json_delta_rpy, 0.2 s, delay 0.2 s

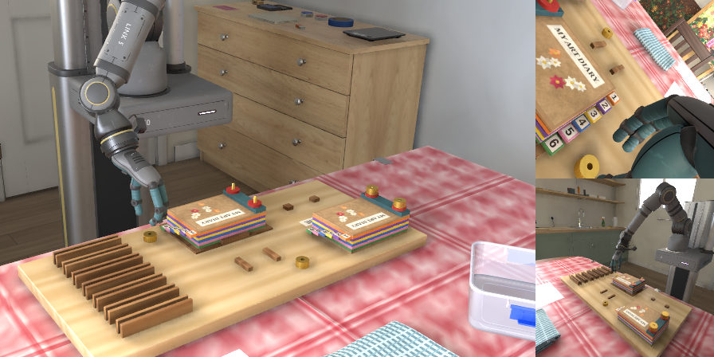R 458 -179 75, 0 0 -100, 98 21 0, 34, tips 13 16 105, 20 62 105, 5 63 105. Base. Camera 1417 -648 600, -73 56 -39, 59 81 4

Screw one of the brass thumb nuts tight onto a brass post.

{}
